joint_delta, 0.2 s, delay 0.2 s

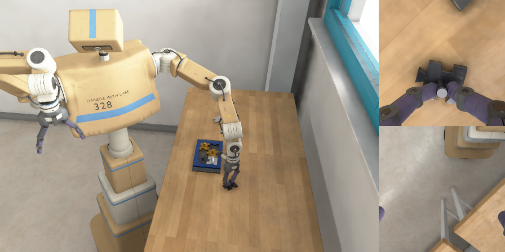R joints -24 146 61 113 -83 52 68, 304 -274 436, 0 0 -100, 0 100 0, 126, tips 0 -74 146, 0 74 147. L joints 81 30 -116 56 -60 9 44, 461 364 28, 0 0 -100, -23 97 0, 6, tips 0 12 145, 0 -11 146. Torso joints 630. Base. Camera 1282 -319 1186, -68 39 -62, 50 86 -1

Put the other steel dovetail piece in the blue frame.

R500499501501500500501500 L563541478603484497527494t500477488i500533479 B500500500
